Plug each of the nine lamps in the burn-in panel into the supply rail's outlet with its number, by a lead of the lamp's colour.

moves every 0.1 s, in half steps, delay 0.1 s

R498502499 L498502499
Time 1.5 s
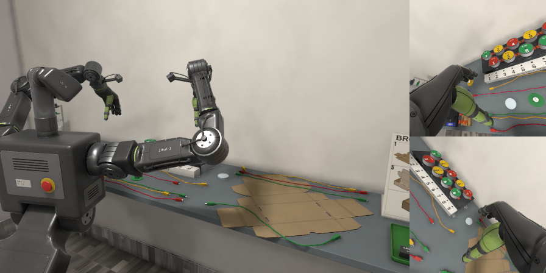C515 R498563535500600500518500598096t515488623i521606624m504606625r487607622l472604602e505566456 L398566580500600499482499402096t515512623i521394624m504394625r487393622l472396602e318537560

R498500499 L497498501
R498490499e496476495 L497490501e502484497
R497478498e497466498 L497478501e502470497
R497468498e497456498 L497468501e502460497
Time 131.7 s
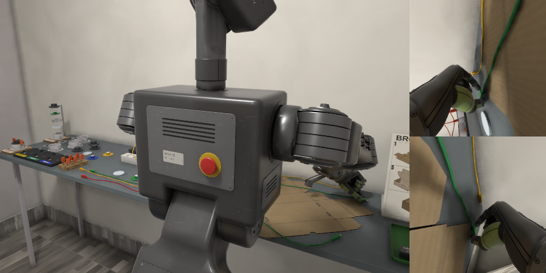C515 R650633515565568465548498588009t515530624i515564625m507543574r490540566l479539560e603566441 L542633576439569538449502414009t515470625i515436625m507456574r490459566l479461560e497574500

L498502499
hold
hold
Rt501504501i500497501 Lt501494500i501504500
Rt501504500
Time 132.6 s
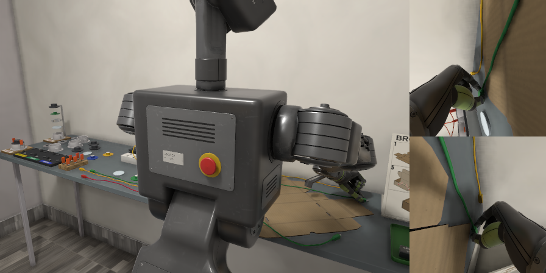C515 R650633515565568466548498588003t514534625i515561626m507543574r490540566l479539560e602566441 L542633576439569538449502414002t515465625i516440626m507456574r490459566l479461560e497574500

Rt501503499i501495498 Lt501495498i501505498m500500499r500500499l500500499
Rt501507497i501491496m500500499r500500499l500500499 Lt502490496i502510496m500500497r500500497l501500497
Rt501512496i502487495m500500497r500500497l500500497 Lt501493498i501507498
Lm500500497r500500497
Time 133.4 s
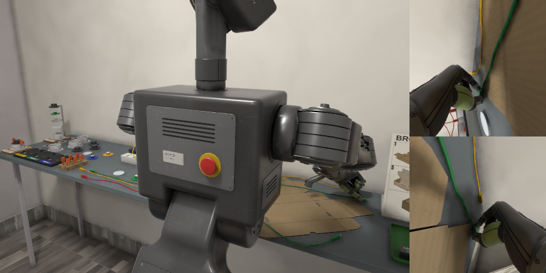C515 R650633515565568466548498588000t514536624i516558626m507544570r490540562l479540556e602566441 L542634576439569538449502414000t515464624i516441625m507456570r490460562l479461555e497574500

Rm500500497r500500497l500500498 Lt501494499i501506498
R498500499t502513495i503485494m500500497l500500498 L500500500t501491498i501509497m500500498r500499498l500499499
R494480501503500507500t502516494i503482493m500500497r500501497l500500498 L504482498496500495500t502486495i502513495m500500497r500499498l500499498
R488460500506500513500t502514495i503484494m500500497l500501498 L505462492493500489500t502488496i502511496r500499497
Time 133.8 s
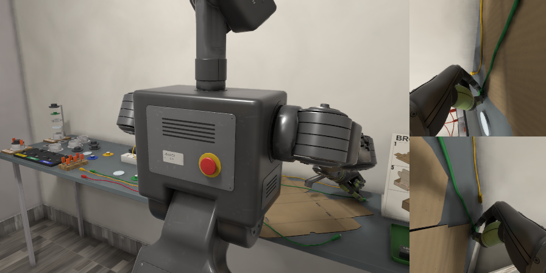C515 R650633515565568466548498588000t515536624i516558626m507544567r490540560l479540554e602566441 L542634576439569538449502414000t515464624i516441626m507456567r490459560l479460554e497574500

R476448485511500516500t502513496i502487495e556448467 L493450477492500483500t501493498i501507498m500500497l500499498e435474547
R463448469512500519500t501508498i501492498m500501498r500501499l500501499 L479450461488500481500r500499498
R453448459512500522500t501510497i501491497l500501499 L470448450487498480500t501491497i501509497m500499499
R445448449513502525500t502512496i502489496r500501499 L462448441484498476500t501489496i502512496
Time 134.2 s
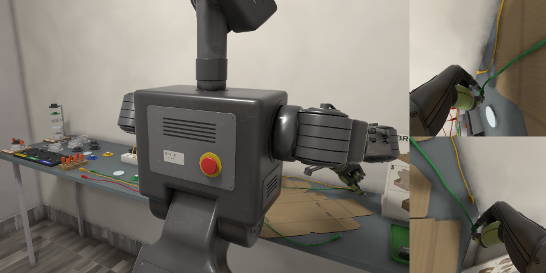C515 R645624513557577471548498588000t515536624i516557626m507544564r490541557l478541552e614557434 L542624571447578533449502414000t515463624i516441625m507456564r490458557l478459552e483570508

R439448438514502527500t502513496i502486495r499501499 L454450431484500473500t501487495i502513495
R435450434514500527500t502515495i503485494e547466425 L449452428484500473500t502485495i503515495
R435452431514500527500t502517494i503483493r500502499e540468426 L447454427483498475500t502484494i503516493m500500499
R435454431514502527500t502518494i503482493e533476424 L449454428483498475500i503516494
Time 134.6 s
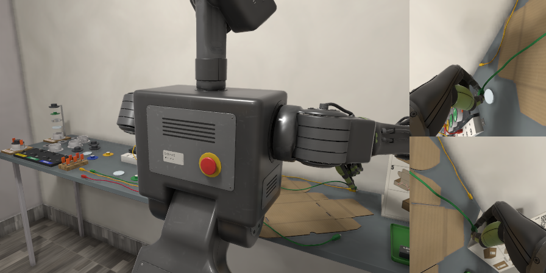C515 R632613501541589480549498587000t515536624i516557626m507545563r490542556l478542551e626550417 L533613556464590524449502414000t514463624i516442625m507455563r490457556l478459551e461569512

R436454432514502527500e527480427 L449454428483498475500
R436456432512500529500e521480428 L450456426483500475500
R436456432512500529500e518482426 L450456426483500475500
R436456432515500528500e511482429 L449456428483498475500
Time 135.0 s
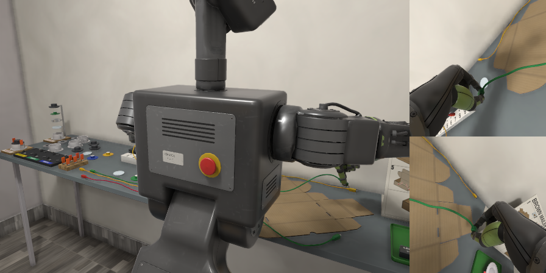C515 R617602486521597490549499587000t514536624i516557626m507545563r490543556l478542551e632546401 L523602540482598512450502414000t514463624i517442625m507455562r490457556l478459551e442568510

R439458436514502527500 L450458429483498475500
R445460442513502525500 L456460435485500479500
R452468449511500521500 L463468446487500483500e439468481
R464478463507500516500 L472478461490500486500
